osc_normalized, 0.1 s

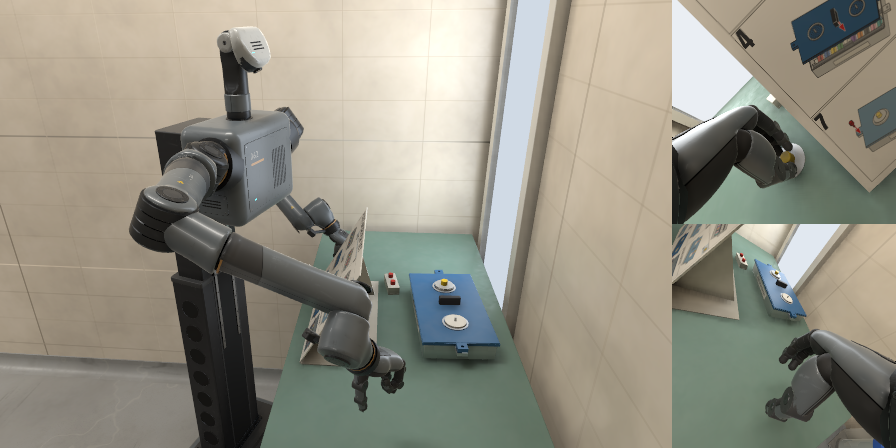R 546 -346 139, 0 1 -100, 39 92 1, 58, tips 16 9 123, 27 83 125, 6 84 124, -13 40 66. L 232 291 22, 0 1 -100, -99 -13 0, 17, tips 17 -28 124, 25 -61 125, 6 -63 124, -13 -40 67. Base. Camera 759 -1022 810, -36 84 -40, 92 39 -1

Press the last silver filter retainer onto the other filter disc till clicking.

[0.000, 0.000, 0.000, 0.000, 0.000, 0.000, -0.20, 0.000, 0.000, 0.000, 0.000, 0.000, 0.000, 0.000, 0.000, 0.000, 0.000, 0.000, 0.000, 0.000, 0.000, 0.000, 0.000, 0.000, 0.000, 0.80, 0.000, -0.007, 0.000, 0.000, 0.000, 0.000, 0.000, 0.009, 0.000, 0.000, 0.000, 0.000, 0.000, 0.000, 0.000]
